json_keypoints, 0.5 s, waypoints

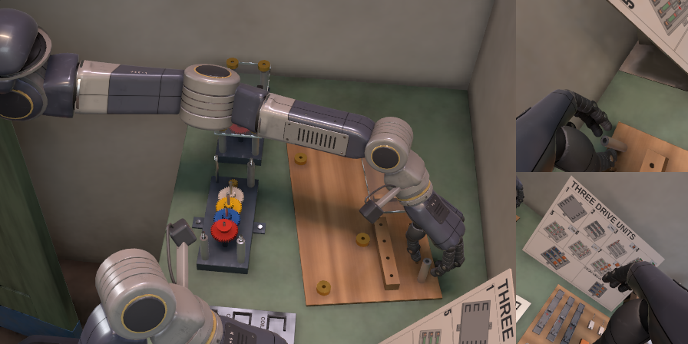R 491 -241 305, 0 0 -100, 100 0 0, 96, tips 15 -12 123, 21 106 124, 4 106 125, -13 107 122, -28 104 102. L 755 110 68, 0 0 -100, -88 48 1, 23, tips 15 -28 125, 24 -66 126, 6 -66 125, -10 -41 66, -21 -40 59. Base. Camera 523 -634 1166, -5 64 -77, 100 9 1
{"right": {"points": [491.4, -240.8, 425.1, 433.2, -240.5, 305.2, 549.2, -240.6, 305.0], "thumb": [14.9, -12.0, 123.1], "index": [21.1, 105.6, 124.2], "middle": [3.9, 106.3, 125.3], "ring": [-12.5, 106.7, 121.6], "little": [-28.2, 104.4, 102.2]}, "left": {"points": [755.5, 109.1, 188.3, 736.0, 119.8, 68.4, 774.1, 99.2, 68.2], "thumb": [15.0, -27.7, 124.7], "index": [24.2, -65.9, 125.9], "middle": [6.4, -66.1, 125.3], "ring": [-9.8, -40.7, 66.3], "little": [-21.1, -39.6, 59.1]}, "base": [0.0, 0.0, 0.000]}

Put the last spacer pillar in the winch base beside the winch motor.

{"right": {"points": [491.5, -240.8, 424.9, 433.5, -240.6, 304.9, 549.5, -240.7, 304.9]}, "left": {"points": [755.7, 109.1, 188.4, 746.4, 114.3, 68.4, 764.0, 104.8, 68.3], "thumb": [15.1, -38.4, 124.7], "index": [23.6, -52.0, 125.1], "middle": [6.4, -56.0, 125.4], "ring": [-9.8, -40.7, 66.4], "little": [-21.5, -39.6, 58.5]}, "base": [0.0, -0.1, 0.000]}
